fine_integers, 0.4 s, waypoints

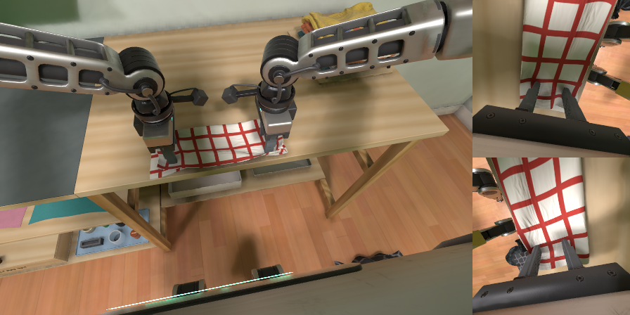R 414 -140 815, 1 0 -100, 100 -3 1, 41. L 425 82 815, 2 0 -100, -100 3 -2, 44. Base. Head -10 58. Camera 105 -12 1254, 52 -9 -85, -17 -98 0
41436,-13986,81511,22478,21881,94,4111,42461,8182,81550,-21770,22440,-121,4369,0,0,0,-1756,10124

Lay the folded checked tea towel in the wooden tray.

41378,-14015,81105,22555,21858,6,4166,42532,8197,81320,-21817,22455,1,4393,-229,54,-27,-1745,10117
